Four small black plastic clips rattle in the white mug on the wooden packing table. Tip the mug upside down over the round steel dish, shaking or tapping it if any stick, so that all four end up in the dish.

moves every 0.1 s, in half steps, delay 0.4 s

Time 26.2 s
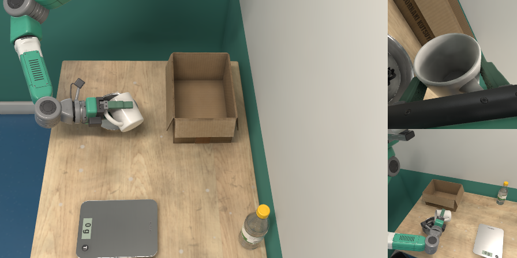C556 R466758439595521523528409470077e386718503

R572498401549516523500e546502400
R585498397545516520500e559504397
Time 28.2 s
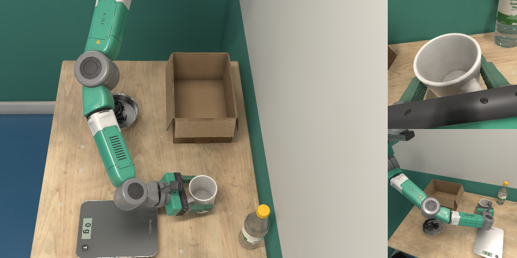C556 R526775380589539522524500403077e446721443

R500502500500500500533
hold
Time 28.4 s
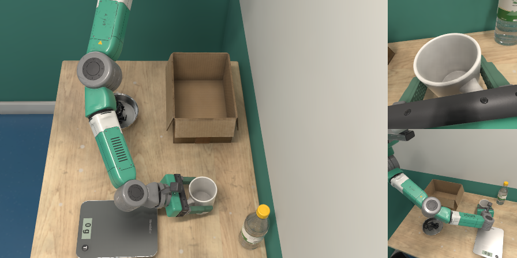C556 R526777379590539522524500403077e448722443

hold
hold
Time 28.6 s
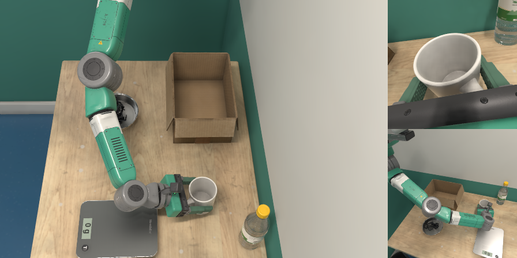C556 R526777379589539522524500403077e448722443

R494496499
R487490496
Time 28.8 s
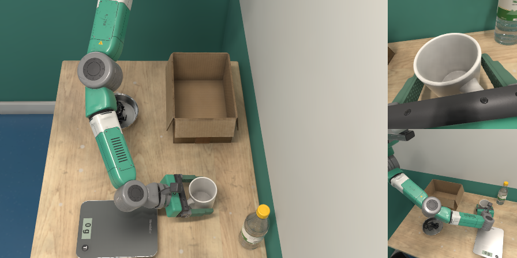C556 R526778379590539522524500403102e448722443

R473476493
R461456489
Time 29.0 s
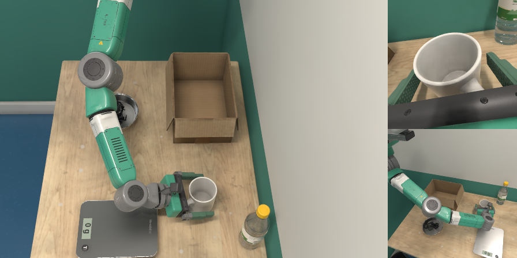C556 R526778379590539522524500403110e448722443

R457440488
R459430489e449466499
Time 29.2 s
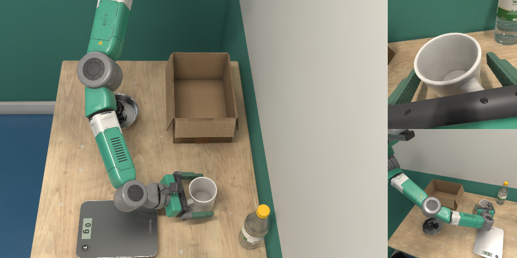C556 R525777379589539522524500403110e448722443

R467426492
R469424492
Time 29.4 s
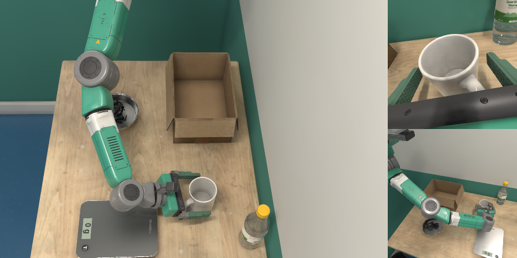C556 R522774379589539522524500403110e446721443

R475434494
R483452495
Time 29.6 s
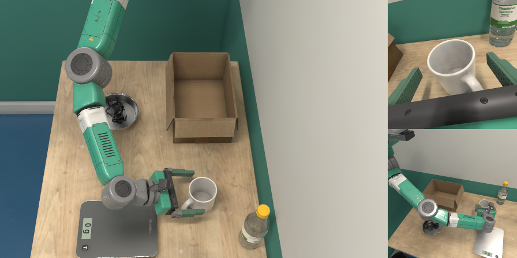C556 R518768377589539522524500403110e441719443

R492474499
hold
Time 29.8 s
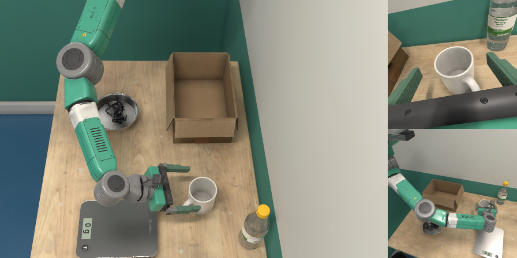C556 R515762377589539522524500403110e436715443

R500498500
hold
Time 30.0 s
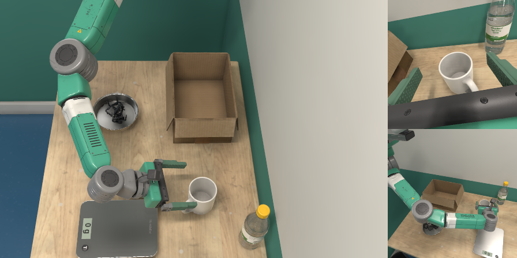C556 R512753376589539522524500403110e432712443

hold
hold
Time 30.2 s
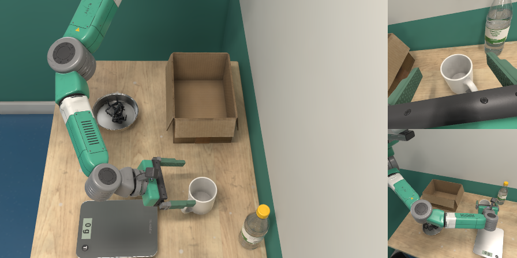C556 R511751376589539522524500403110e431711443

hold
hold
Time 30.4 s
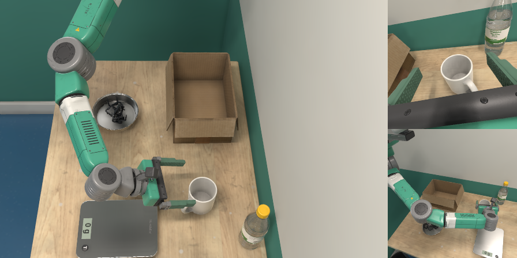C556 R511751376589539522524500403110e431711443

hold
hold
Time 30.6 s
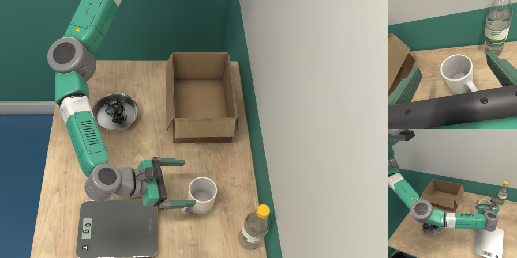C556 R511751376589539522524500403110e431711443

hold
hold
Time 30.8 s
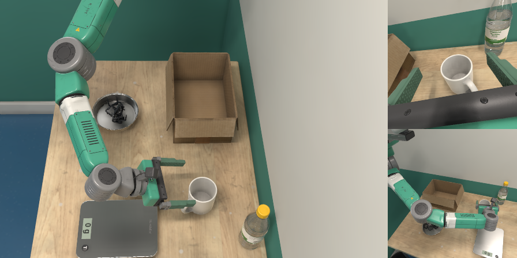C556 R511751376589539522524500403110e431711443

hold
hold
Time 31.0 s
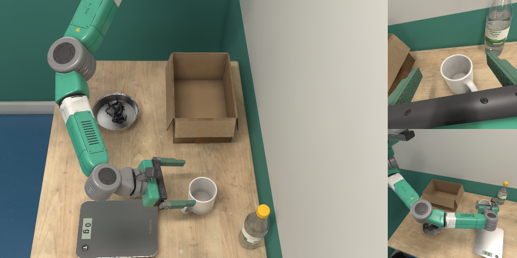C556 R511751376589539522524500403110e431711443

done
